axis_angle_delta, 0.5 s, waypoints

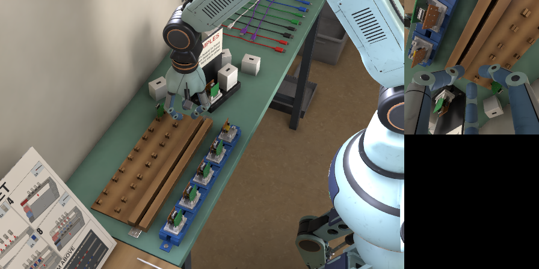R 453 -27 101, 1 1 -100, 98 -21 1, 24, tips 0 -20 147, 17 10 147, -17 10 147. Base. Camera 215 805 1031, 15 -63 -76, -97 -23 0

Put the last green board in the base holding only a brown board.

position: 8.0 -5.0 -2.5; rotation: -0.65 -0.76 -0.05 0.4; gripper: 2.4; index: 0.0 0.0 0.0; middle: 0.0 0.0 0.0
